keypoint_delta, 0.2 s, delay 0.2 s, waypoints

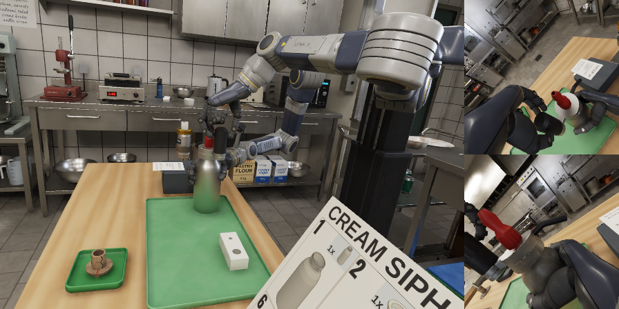R -40 309 757, 1 18 -98, -100 -2 -1, 62, tips 16 10 124, 21 92 126, 5 83 125, -13 89 121, -27 96 107. L -14 177 732, 1 100 0, 100 -1 -4, 38, tips 15 -21 124, 24 -73 125, 6 -73 125, -10 -40 66, -22 -39 60. Base. Camera 1266, 3 30 95, 100 -9 0

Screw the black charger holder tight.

R499502500487499500516502500t497526498i500492501m500498500r500500500l502490503 L499500502485500518511499477t500495500i500504500m500505500r500500500l500500500 B500500500
